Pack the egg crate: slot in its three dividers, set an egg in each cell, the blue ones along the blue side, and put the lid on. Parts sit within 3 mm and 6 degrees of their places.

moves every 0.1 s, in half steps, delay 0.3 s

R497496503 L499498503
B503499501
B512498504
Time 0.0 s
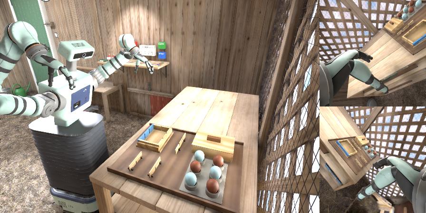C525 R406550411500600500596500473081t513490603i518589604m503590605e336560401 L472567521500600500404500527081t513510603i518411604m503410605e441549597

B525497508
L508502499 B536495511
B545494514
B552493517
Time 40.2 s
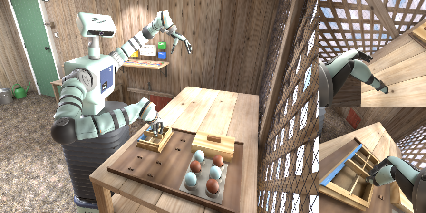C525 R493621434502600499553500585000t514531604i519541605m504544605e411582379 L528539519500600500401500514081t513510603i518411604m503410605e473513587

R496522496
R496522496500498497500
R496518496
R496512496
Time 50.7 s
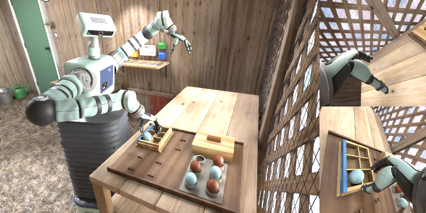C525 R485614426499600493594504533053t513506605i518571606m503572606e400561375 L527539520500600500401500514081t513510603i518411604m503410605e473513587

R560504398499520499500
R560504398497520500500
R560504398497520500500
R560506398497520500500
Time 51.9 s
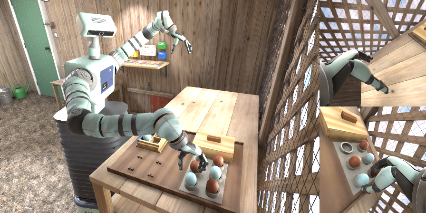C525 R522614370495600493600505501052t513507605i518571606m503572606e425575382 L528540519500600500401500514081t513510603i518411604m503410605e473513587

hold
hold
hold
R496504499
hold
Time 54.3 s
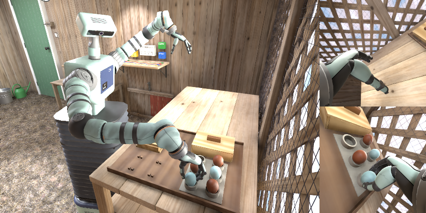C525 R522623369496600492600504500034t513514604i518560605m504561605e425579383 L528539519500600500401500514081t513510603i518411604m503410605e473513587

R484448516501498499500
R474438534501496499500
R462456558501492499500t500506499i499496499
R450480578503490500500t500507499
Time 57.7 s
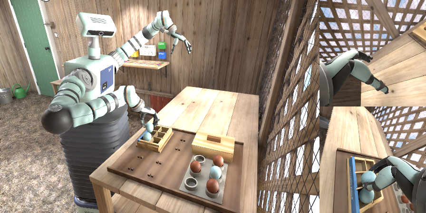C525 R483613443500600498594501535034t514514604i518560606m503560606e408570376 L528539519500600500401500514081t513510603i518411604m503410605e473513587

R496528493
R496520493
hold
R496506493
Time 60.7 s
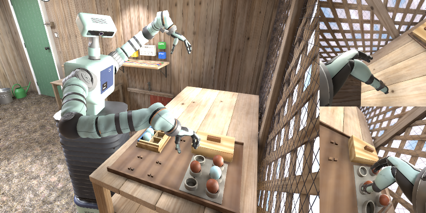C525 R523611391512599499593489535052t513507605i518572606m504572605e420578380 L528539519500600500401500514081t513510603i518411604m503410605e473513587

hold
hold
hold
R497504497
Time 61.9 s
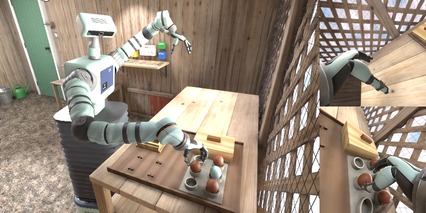C525 R529620384513599498593488535044t513511605i518569606m504567605e426583384 L528539519500600500401500514081t513510603i518411604m503410605e473513587

Rt500499500i500494500m499500500
Ri500493500
Rt500502500i500498500m500499500
Rt500508499i499497499m500497500
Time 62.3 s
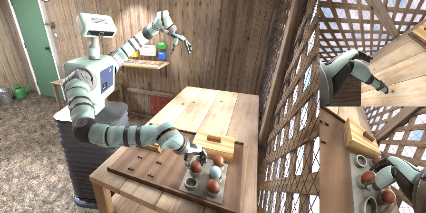C525 R529623384513599498593488535036t513514605i518563606m504562605e426585385 L528539519500600500401500514081t513510603i518411604m503410605e473513587

Rt500507499i499499499m500498500
R494500497t500507499i500497499m500498499
R494498497
R494486497i500496499
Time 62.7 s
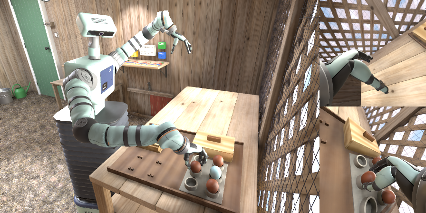C525 R529623384513599498593488535036t513513605i518560606m503562605e426585385 L528539520500600500401500514081t513510603i518411604m503410605e473513587

R494468497
R484458510t501506499
R466454531501500501500m500497500
R448464552501500504500
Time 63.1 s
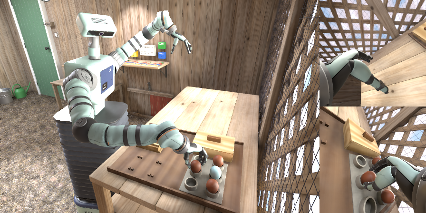C525 R529622384513599498593488535034t513515605i518560605m503562605e426584384 L528539519500600500401500514081t513510603i518411604m503410605e473513587

R432484568501500507500t501507499i500495499
R425500575503500508500t500508499
R425504578503500508500
R423504576503500508500
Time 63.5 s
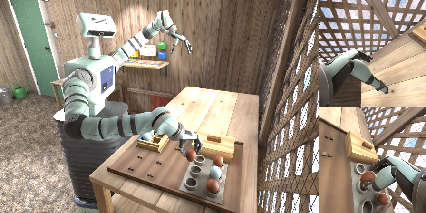C525 R523612391512599498593490535034t513515604i518560605m503561605e420578380 L528539519500600500401500514081t513510603i518411604m503410605e473513587

R422504575503500508500
R423504573503500508500
R426504571503502508500
R439508555
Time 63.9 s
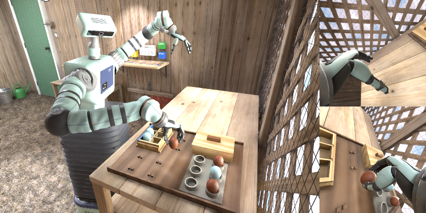C525 R510611407507600497593494535033t513515604i518560605m503561606e409571377 L528539519500600500401500514081t513510603i518411604m503410605e473513587

R459514532
R477514511501500501500
R487510499t501507499
Rt501506499i499497499
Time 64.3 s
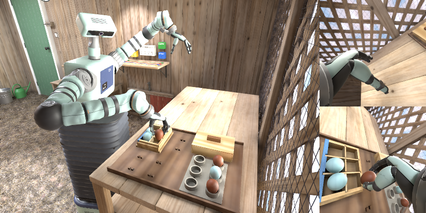C525 R495612424501600498594500535033t513515604i518560605m503561606e404566375 L528539520500600500401500514081t513510603i518411604m503410605e473513587

Ri499497500
hold
R496506493500500500500i500496500
R497514494494502500500
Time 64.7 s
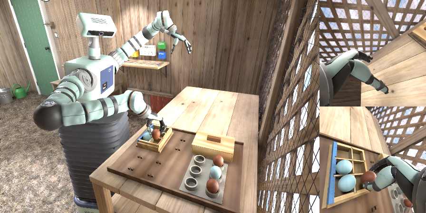C525 R491614428500600498594501535034t513515604i518560605m503561606e404566375 L528539519500600500401500514081t513510603i518411604m503410605e473513587

R497524494494502500500
R496532493497500500500
R494530491
R494522494
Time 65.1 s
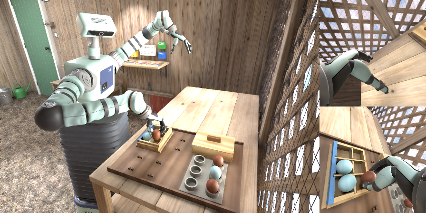C525 R491615428500600496594502535034t513515604i518560606m503561606e405567376 L527539519500600500401500514081t513510603i518411604m503410605e473513587

R494514494
hold
hold
hold
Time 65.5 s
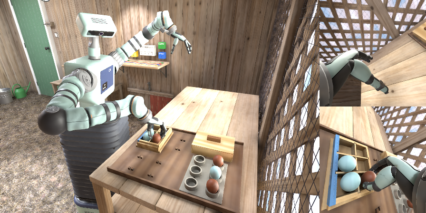C525 R491620428500600494594502535034t513515604i518560606m503561606e406571376 L528539519500600500401500514081t513510603i518411604m503410605e473513587

R496504493t500503500i500498500m500499500
R496506493t500499500i500499500m500499500
Ri500501500m500501500
Rt500499500i500502500m500502500
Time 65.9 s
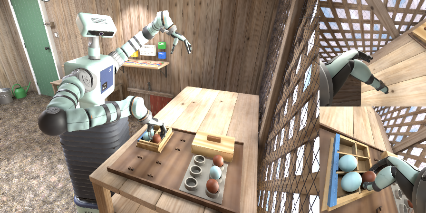C525 R491621428500600494594502535034t513515604i518560606m503561606e406571376 L528539519500600500401500514081t513510603i518411604m503410605e473513587

Rt500498500i500503500m500503500
R494500491t500497500i500503500m500504500
R493484493t500492500i500510500m500509500
R499468490501504499500t500494500
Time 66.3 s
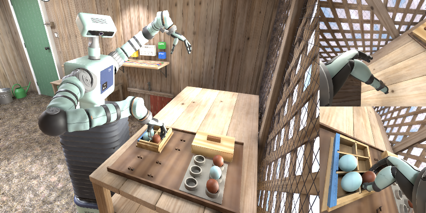C525 R492621428500600494594502535036t513513604i518561606m503561606e406572376 L528539519500600500401500514081t513510603i518411604m503410605e473513587

R523458466501510499500t500497500
R548458441500520500500i500502499
R571476424500536500500
R581494417501550499500
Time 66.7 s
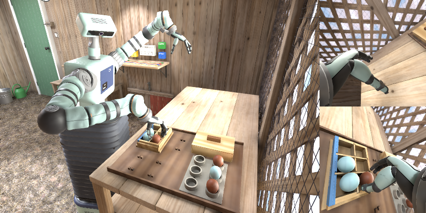C525 R491619428500600494594502535047t513508605i518568606m503568606e406569376 L528539519500600500401500514081t513510603i518411604m503410605e473513587

R584502414501556499500
R582504413499558499500
R584502414499558499500
R584502414499558499500
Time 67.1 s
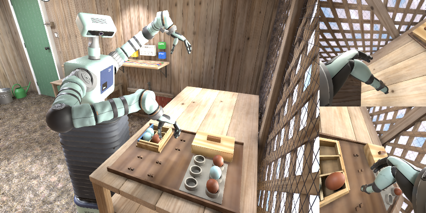C525 R507611414498600495599502510053t513506604i518572605m503572606e413569377 L528539519500600500401500514081t513510603i518411604m503410605e473513587

R582504415497556497500
R582504415497556497500
R574506421500546497500
R561512434499534499500
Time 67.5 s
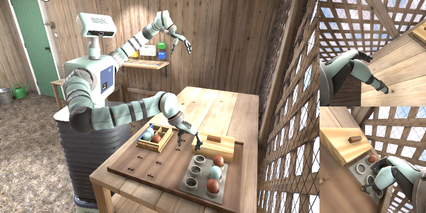C525 R526611395496600497595503468053t513506604i518572605m503572606e429574383 L528539519500600500401500514081t513510603i518411604m503410605e473513587

R537518458496520499500
R511522480
R497518492
hold
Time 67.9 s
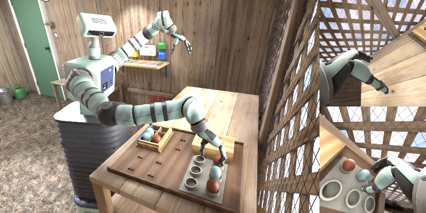C525 R544612379495600500578504438053t513506604i518572605m503572606e448573396 L528540519500600500401500514081t513510603i518411604m503410605e473513587

hold
hold
hold
hold
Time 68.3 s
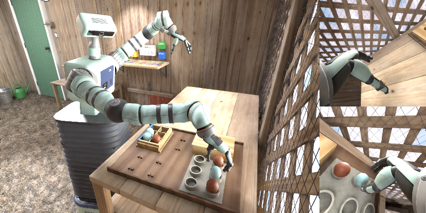C525 R546615376495600498576502436053t513506604i518572605m503572606e452573400 L527539519500600500401500514081t513510603i518411604m503410605e473513587

R492502503
R491502506
hold
hold
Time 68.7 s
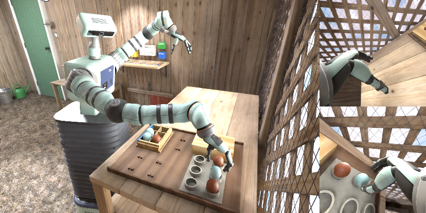C525 R547615376495600497577502436053t513506604i518572605m503572606e452573400 L528540520500600500401500514081t513510603i518411604m503410605e473513587

hold
R490522501503500500500t500506500i500494500m501495499
R490540501
R489540500503500500500i500494500m500495500
R489530500t499504500i500495500m500495500
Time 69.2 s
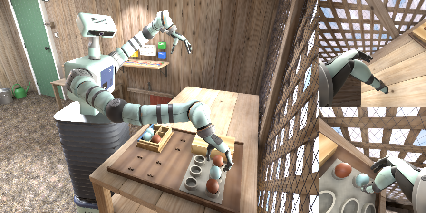C525 R547615376495600497577502436053t513506604i518572605m503572606e452573400 L528539519500600500401500514081t513510603i518411604m503410605e473513587

R487518501t499504500i500495500m500496500
Rt500504500i500496500m500495500
R489502503t500504500i500495500m500495500
Rt500499500i500501500m500495500
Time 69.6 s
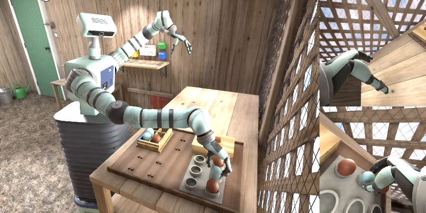C525 R547622376495600499577503436041t513512605i518565605m503566605e453576401 L528540519500600500401500514081t513510603i518411604m503410605e473513587

Rt500503500i500499500m500500499
R489500503t500507499i499496499m500499499
R489496503i499496499m500500499
R487492501t500505499m500498500
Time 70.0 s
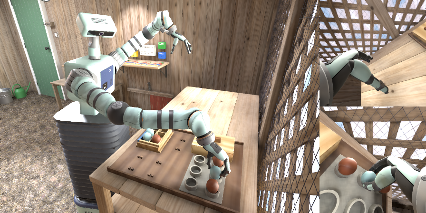C525 R547623376495600499577503436035t513514605i518562605m503562605e453577401 L528539519500600500401500514081t513510603i518411604m503410605e473513587

R487480501i500497500
R486466506501500499500m500497500
R473454527501496499500
R457450548501490499500
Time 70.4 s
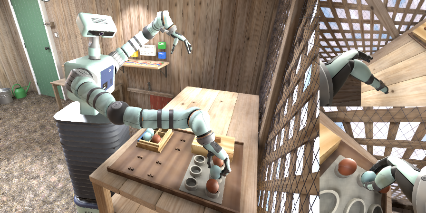C525 R547622377495600499577503436034t512516604i518562605m503563605e452576401 L528539519500600500401500514081t513510603i518411604m503410605e473513587

R445462563501480499500t500505499
R438482573501470499500t501506499i500496499
R436496578501466499500t501508499i500495499m500497499
R436502578501464501500
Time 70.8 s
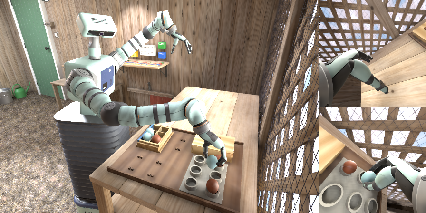C525 R543613382496600498579502439034t512515604i518561605m503562605e446575395 L528540519500600500401500514081t513510603i518411604m503410605e473513587

R436504578501464501500t500507499
R435502579503464500500
R435502579503462500500
R435504576503462500500
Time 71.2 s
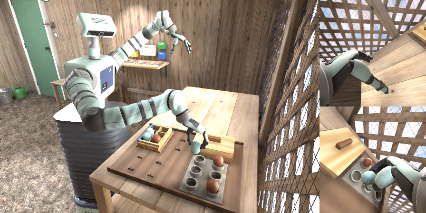C525 R530610400497600496592501460033t513516604i518561605m503562605e434576386 L527539519500600500401500514081t513510603i518411604m503410605e473513587

R435504576504464501500
R435502576504464501500
R435502576503464500500
R435504576503464500500
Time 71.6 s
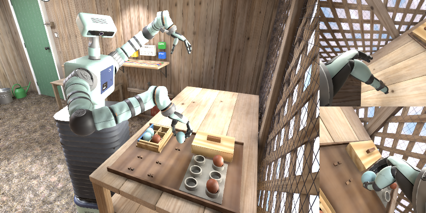C525 R516610418499600495599501487033t513516604i518561605m503562605e425576382 L528539519500600500401500514081t513510603i518411604m503410605e473513587

R436502578503464500500
R436504575503466500500
R440508571503474500500
R446512562503482500500
